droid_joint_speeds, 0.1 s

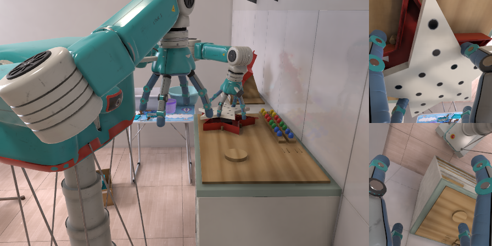R joints 87 46 -47 106 103 -113 -7, 395 -145 247, 0 0 -100, 1 100 0, 126, tips 0 -73 123, 72 0 123, 0 72 123, -72 0 123. L joints 56 75 -52 104 -87 102 -66, 401 394 74, -20 6 -98, -29 -96 0, 99, tips 0 56 123, 76 0 122, 0 -56 124, -84 0 118. Torso joints 485. Base. Camera 603 -685 436, -31 88 -36, 95 32 -2

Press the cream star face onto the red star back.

[0.00, 0.00, 0.00, -0.02, -0.01, 0.00, -0.01, 0.00, 0.000, 0.000, 0.000, 0.000, 0.000, 0.000, 0.000, 0.000, 0.000, 0.000, 0.000, 0.000, 0.01, -0.01, 0.00, -0.03, 0.00, 0.01, -0.03, 0.33, 0.000, 0.000, 0.000, 0.000, 0.000, 0.000, 0.000, 0.000, 0.000, 0.000, 0.000, 0.000, 0.000, 0.000, 0.000, 0.00]
